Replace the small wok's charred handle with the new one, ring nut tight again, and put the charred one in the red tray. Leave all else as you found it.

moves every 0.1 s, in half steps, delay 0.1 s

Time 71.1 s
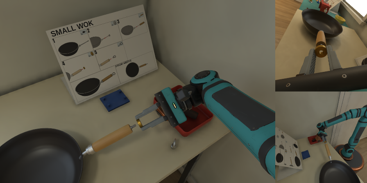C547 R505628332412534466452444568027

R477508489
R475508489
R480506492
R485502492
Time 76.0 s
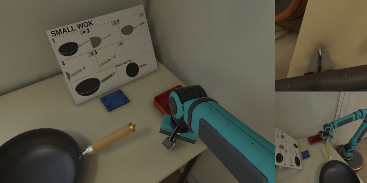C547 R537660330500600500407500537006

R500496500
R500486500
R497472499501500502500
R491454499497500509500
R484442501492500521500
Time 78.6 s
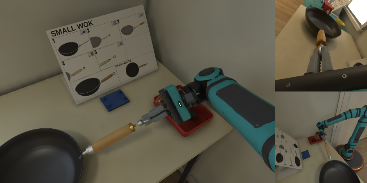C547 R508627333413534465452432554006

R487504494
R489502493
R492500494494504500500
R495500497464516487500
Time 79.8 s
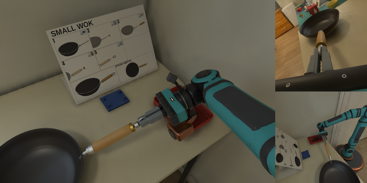C547 R506628332412534466480538590006

R499498498391540458500
R499498496393540458500
R499498496394540459500
R499498496392542460500
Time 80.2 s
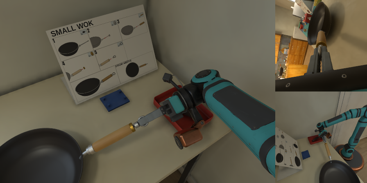C547 R506628332412534466515586548006

R499498498397540463500
R499498498428526473500
R499498498464512487540
R499498498489504497540
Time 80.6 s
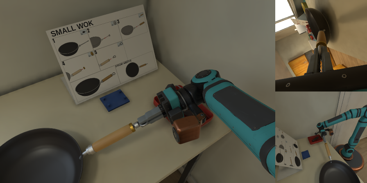C547 R506628332412534466539592493006

R499498496498500501540
R499498498500500500520
hold
R501498497
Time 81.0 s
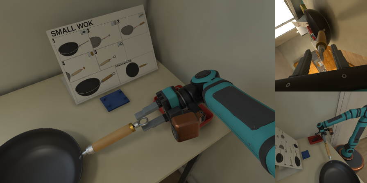C547 R505628332412534466539592490047

R501498497507498502500
R501498497539484516500
R499498498577470529500
R499498498604460541500
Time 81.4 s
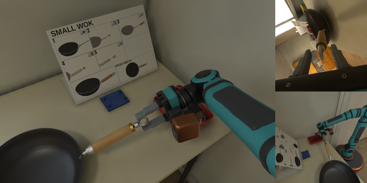C547 R506628332412534466535594504047

R499498498614456544500
R499498498616456544500
R499498498616456544500
R501498497616456544500
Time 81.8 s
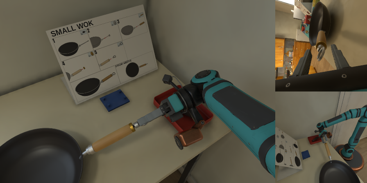C547 R505628332412534466501573568047

R501498497616456546500
R499498498618456545500
R499498498618456545500
R499496498616456544500
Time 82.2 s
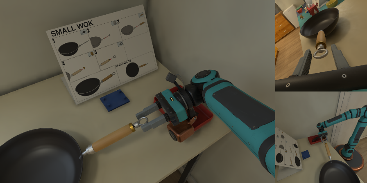C547 R505628332412533466466507594047

R501498497616456544500
R501498497616456544500
R501498497616456546500
R499498498616456546500
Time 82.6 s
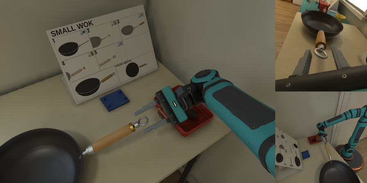C547 R506628332413534465452438561047

R499498498616456546500
R499498498616456546500
R499498498616456546500
R499498498616456546500
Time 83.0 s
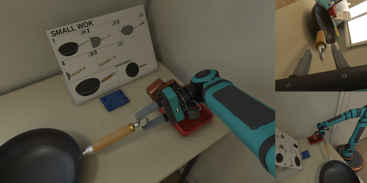C547 R505628332412534466467406491047

R501498497616456544500
R501498497616456544500
R501498497616456544500
R499498498614454546500
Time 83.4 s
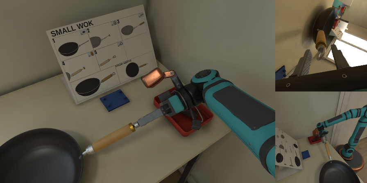C547 R506628332412534466502432426047

R499498498614454546500
R499498498616454546500
R499498498616456546500
R499498498616456544500
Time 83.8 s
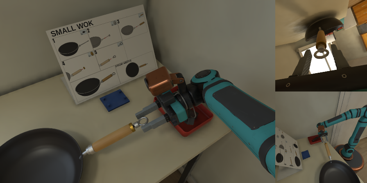C547 R505628332412534466536500407047

R499498498609458542500
R499498498577470529500
hold
hold
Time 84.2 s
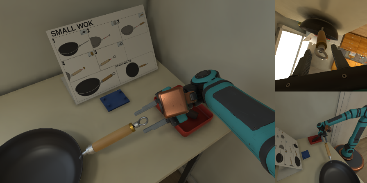C547 R505628332412534466548558434047

hold
R501498497500500500500
hold
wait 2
R502498499500498500460
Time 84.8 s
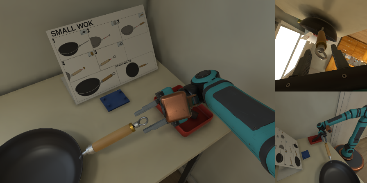C547 R506628332412534466548560436047

R502498499500498500460
R502498499500498500460
R499498498500500500477
hold
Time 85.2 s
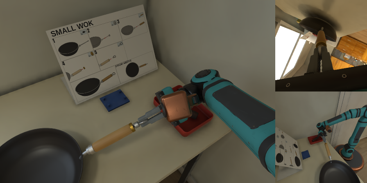C547 R506628332413534465548560436006

hold
R499496498495502497500
R499496496461516484500
R499496496423530471500
R499498496396540459500
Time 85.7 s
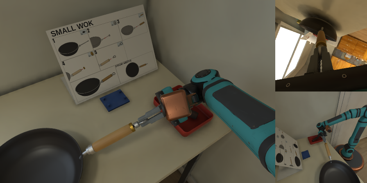C547 R506628332413534465548549427006

R499498498388544455500
R499498498386544454500
R499498498386544454500
R499498496386544454500
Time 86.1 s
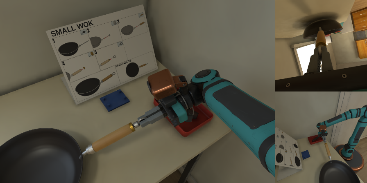C547 R506628332412534465529478407006

R499496496386544454500
R499496496384544454500
R499496496384544454500
R499498498384544454500
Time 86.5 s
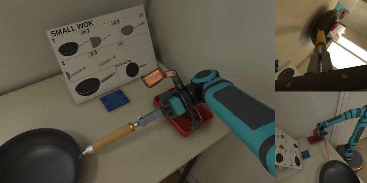C547 R506628332412534466487415450006

R499498496384544454500
R499498498384544454500
R499498496384542454500
R499498496384542454500
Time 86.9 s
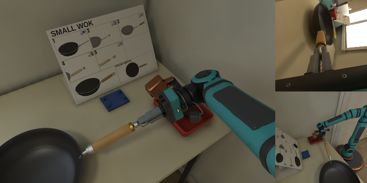C547 R506628332412534466460409513006

R499498496384542454500
R499498496384544454500
R499498496384544456500
R499498498384544456500
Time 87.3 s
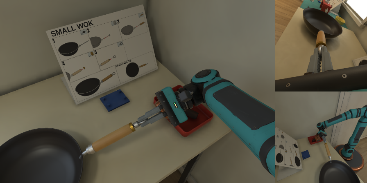C547 R506628332412534466453455576006

R499498498384544456500
R499498498384544456500
R499498498384544456500
R499498498384544456500
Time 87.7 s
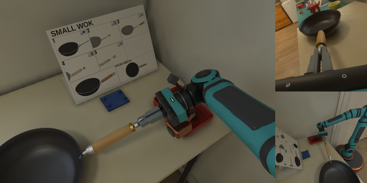C547 R506628332412534466475528593006

R499500498382544457500
R499500498382544457500
R499498496384544454500
R499498496384544454500
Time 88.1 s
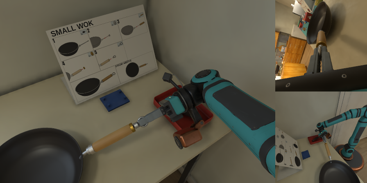C547 R506628332412534466512584552006

R499498496391542458500
R499498498423528471500
R499498498461514485540
R499498498488504496540
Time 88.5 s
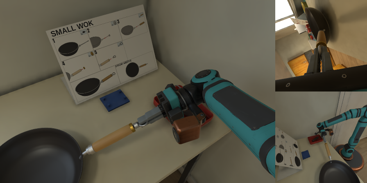C547 R505628332412534466539592493006

R501498496498500501539
hold
hold
hold
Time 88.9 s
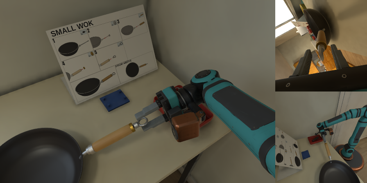C547 R505628332412534465539592490046

R500498500507498502500
R500498500539484515500
R499498498577470529500
R499498498604460541500
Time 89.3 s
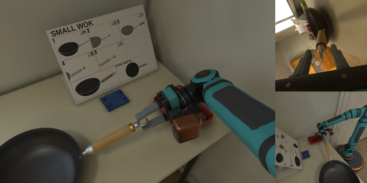C547 R505628332413534465532594511046

R499498498614456544500
R499498498616456546500
R499498498616456546500
R501498496616456546500
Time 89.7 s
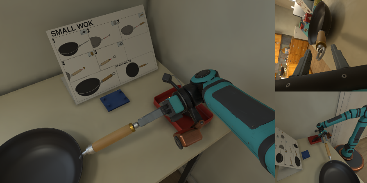C547 R505628332412533465496567574046

R501496497616456544500
R501498497616456544500
R499498498616456546500
R499498498616456546500
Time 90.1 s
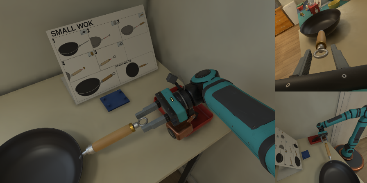C547 R505628332413534465462498593046

R499498498616456546500
R499498498616456546500
R501498497616456546500
R501498497616456546500
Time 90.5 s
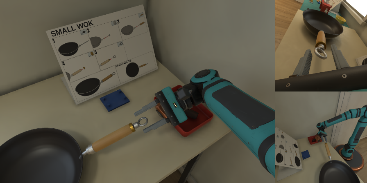C547 R505628332413534465452431554046

R501498497616456546500
R499498498616456546500
R499498498614456546500
R499498498614456546500
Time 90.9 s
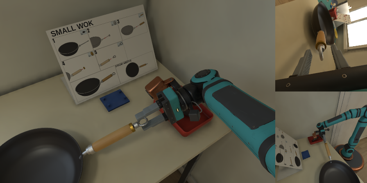C547 R505628332413534465471406482046

R499498498614456546500
R499498498616456546500
R499498498616456546500
R501498497616456546500
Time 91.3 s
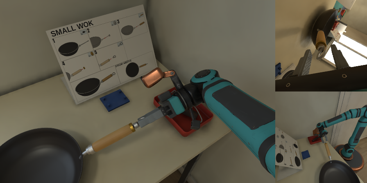C547 R505628332413534465508439421046

R501498497616456546500
R501498497616454546500
R499498498616454544500
R499498498614454544500
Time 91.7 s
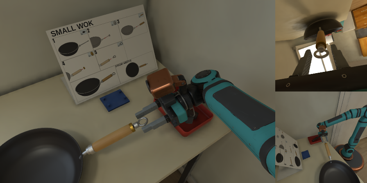C547 R506628332412534466540510409046

R499498498609458542500
R499498498575470530500
R499498498539484516500
hold
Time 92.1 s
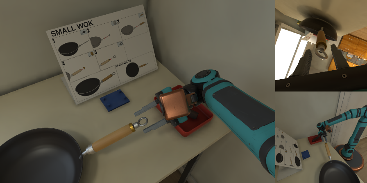C547 R505628332412534465548559436046

hold
hold
R501498497499500498460
R501498497499500498460
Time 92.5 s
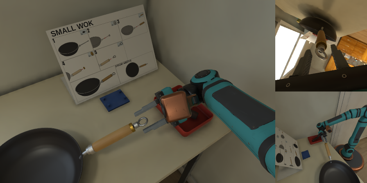C547 R505628332413534465549560436031

R499498498500500500469
R499498498
R499498498493502498500
R499498498461516484500
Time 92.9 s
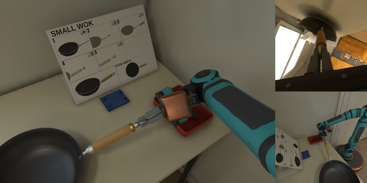C547 R505628332413534465548559436006

R499498498424530468500
R499498498396540459500
R499498498388544455500
R499498498386544454500
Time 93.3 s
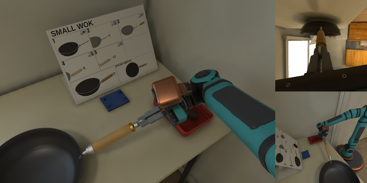C547 R505628332412533465536497407005

R499498496386544454500
R499498496384544454500
R499498496384544454500
R499498496384544454500
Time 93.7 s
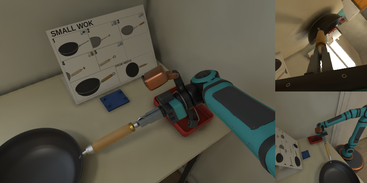C547 R505628332412533466506437423005

R499498496384544454500
R499498496384542454500
R499498496384542454500
R499498496384542454500
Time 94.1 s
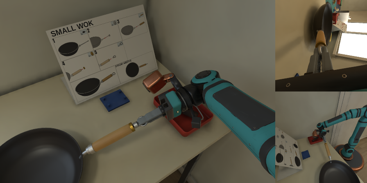C547 R505628332412534466470406485006

R499498496384542454500
R499498496384542454500
R499498496384542454500
R499498496384544454500
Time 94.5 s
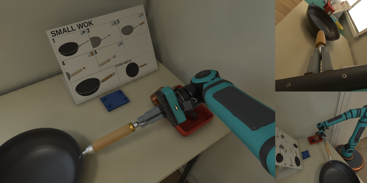C547 R505628332412534466452433556005

R499498498382544455500
R499498498382544457500
R499500498384544456500
R499498496384544456500
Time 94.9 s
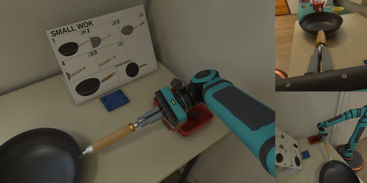C547 R505628332412534466464501593005

R499498496384544456500
R499498498384544454500
R499498498382544457500
R499498498382544457500
